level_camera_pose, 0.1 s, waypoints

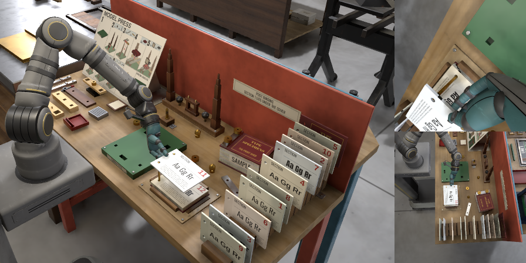R -78 790 925, 58 0 -81, -9 99 -6, 0, tips 12 32 104, 17 43 104, 2 43 104. Base. Camera 1765, 2 60 80, 100 -3 0
R481697481558500419491599494000t500500500i500500500m500500500 B500500500

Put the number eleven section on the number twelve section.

R481698481558502418491599496000t502532481i499480489m502490494
